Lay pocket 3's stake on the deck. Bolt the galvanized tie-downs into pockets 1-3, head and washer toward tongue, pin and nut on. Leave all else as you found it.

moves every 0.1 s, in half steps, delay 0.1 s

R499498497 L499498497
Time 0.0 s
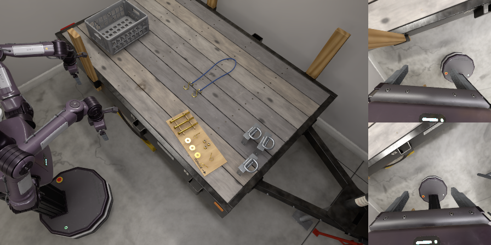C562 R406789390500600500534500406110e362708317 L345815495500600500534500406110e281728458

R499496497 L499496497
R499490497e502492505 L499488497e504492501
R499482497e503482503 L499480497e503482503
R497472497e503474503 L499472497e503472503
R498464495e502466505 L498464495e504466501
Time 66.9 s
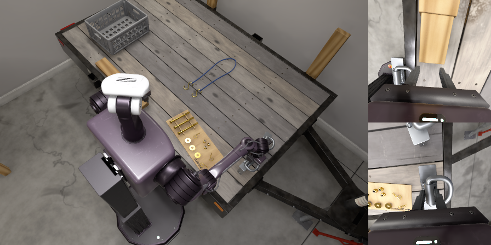C562 R603838367500600500567501426024e529778320 L443863477500600500573500568050e420785394

R486474497499486497500
R473462497501476498500
R460450499500464500500
R446450498500452500500
R436456497501444498500
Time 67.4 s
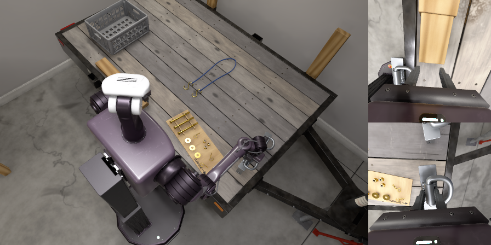C562 R598832367500600500580500440024e527781314 L443863477500600500573500568050e420785394

R428470494500442500500
R424484495498440499500
R420494493498438499500
R418498493499440502500
R415498489499442502500e458508462
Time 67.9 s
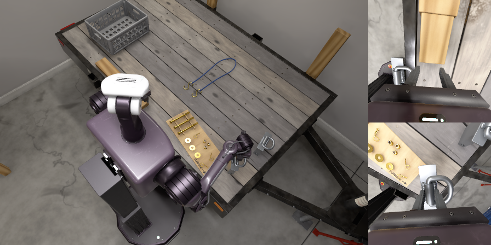C562 R578827365501600499600499493024e517785301 L443863477500600500573500568050e420785394

R413500489500440500500e459504458
R412500486500440500500e460502456
R412498484501444503500e462498457
R421494483501450503500
R437492487500460500500
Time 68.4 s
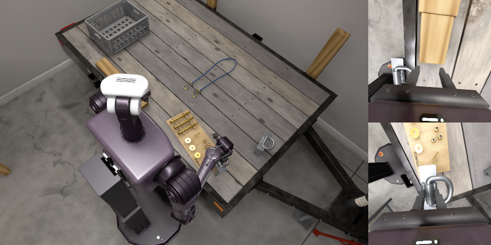C562 R554829362500600500588500548024e504786288 L443863477500600500573500568050e420785394

R459492490500472500500
R475494493500484500500
R489492496500494500500
R497492497
hold
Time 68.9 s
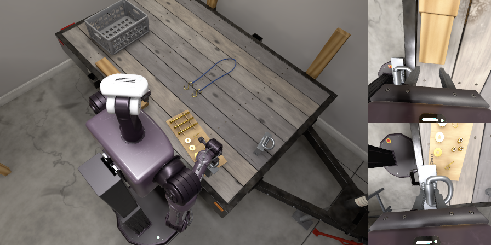C562 R543829360500600499573500568024e500785282 L443863477500600500573500568050e420785394

hold
hold
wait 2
R501492496
hold
hold
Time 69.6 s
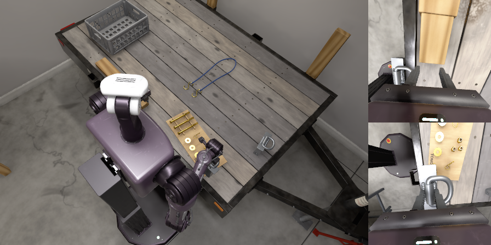C562 R543829360500600500574500568024e500785282 L443863477500600500573500568050e420785394

hold
R490494492
R479496482499498497500
R464498469496498494500
R451502458494500494500
R444504453493500495500
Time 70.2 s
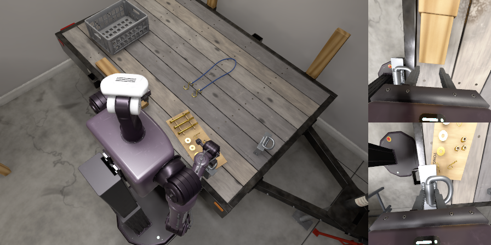C562 R539830357502600498573500568024e501783276 L443863477500600500573500568050e420785394

R444510455493498495500
R457522466496498494500
R474532478497500497500
R487534489
R496530494498500499500
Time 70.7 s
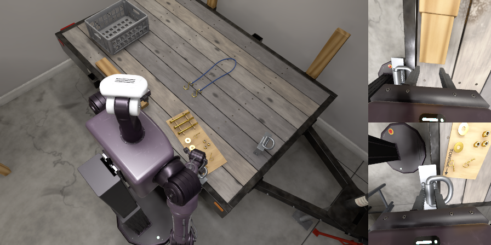C562 R527837347507600494573500569024e505778263 L443863477500600500573500568050e420785394

R499526497
R498520499
R494510504
R491500507502500501500
R497498503505500504500
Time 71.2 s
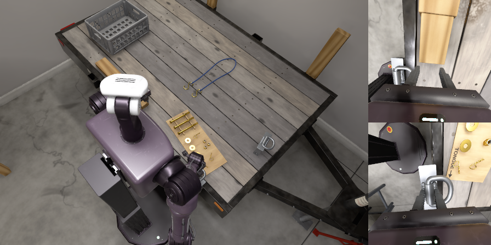C562 R525846348507600493573500569024e502779264 L443863477500600501573500568050e420785394

R506504489508500507500
R511506487510500508500
R510504484508500507500
R506498489
hold
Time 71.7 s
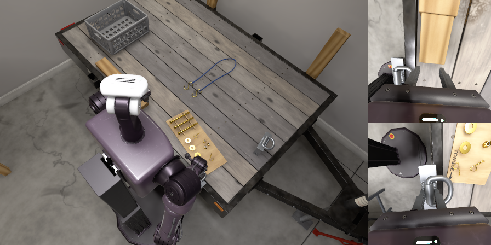C562 R527849346500600500573500569024e487778266 L443863477500600500573500568050e420785394

hold
hold
R499500497
R499512497
R499530497
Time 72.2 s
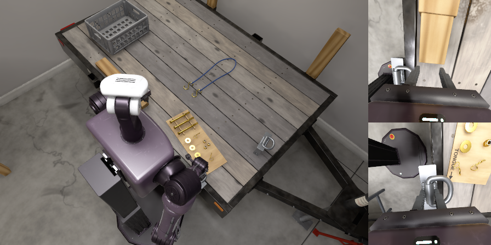C562 R527851345500600500573500569024e486778267 L443863477500600500573500568050e420785395

R501546498
R499556497
R499560497e489510530
R499556497e491510531
R496546499e500508523
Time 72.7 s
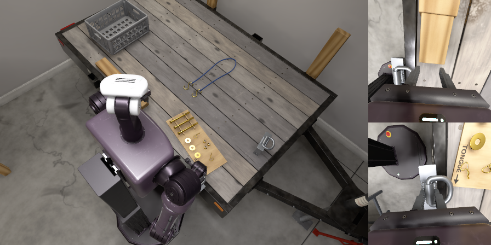C562 R527866345500600500573500569024e484780272 L443863477500600500573500568050e420785394

R497530497e504504514
R493518495e504502508
R497510497e504502506
R499504497e503502503
R499498497e501502503
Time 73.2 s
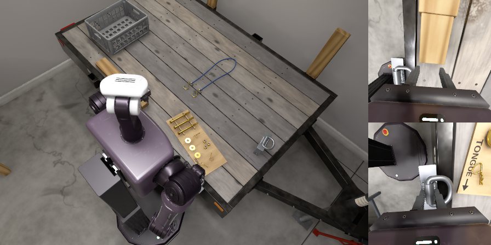C562 R527876345500600500573500569024e484781276 L443863477500600500573500568050e420785394

Re502502501
hold
hold
R499504497500500500526 L499498497500500500506
hold
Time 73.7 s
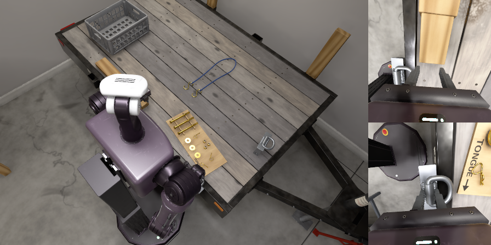C562 R526876345500600500573500569024e484781276 L443863477500600500573500568050e420785395

L501498498
hold
hold
R499500496
R499494496
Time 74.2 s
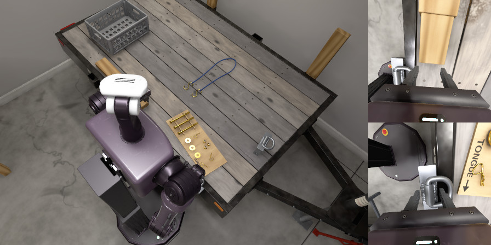C562 R526877345500600500573500569050e484781277 L443863477500600500573500568056e420785395

R499482496
R499464497
R499444497
R499444497
R501460498
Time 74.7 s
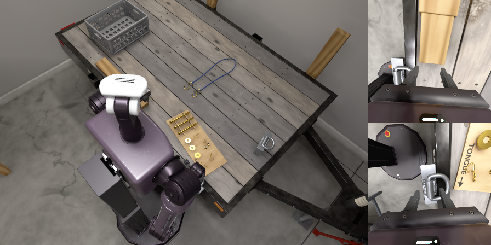C562 R526868345500600500573500569050e484780273 L443863477500600500573500568056e420785395

R501476498
hold
hold
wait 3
R501500498
hold
